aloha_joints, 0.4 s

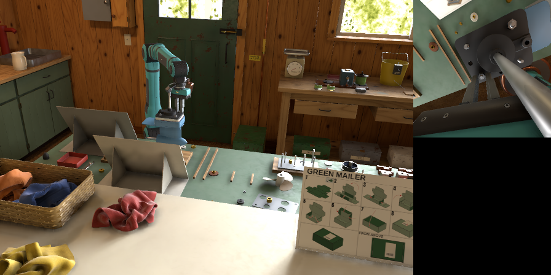R joints -35 -2 95 0 87 -134, 532 335 281, 0 1 -100, -19 -98 -1, 17. Base. Camera 2325 879 967, -89 -19 -41, -22 97 2
[-0.616, -0.036, 1.650, 0.003, 1.517, -2.331, 0.15, 0.000, 0.000, 0.000]

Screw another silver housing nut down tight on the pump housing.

[-0.617, -0.036, 1.650, -0.001, 1.518, -2.416, 0.06, 0.000, 0.000, 0.000]
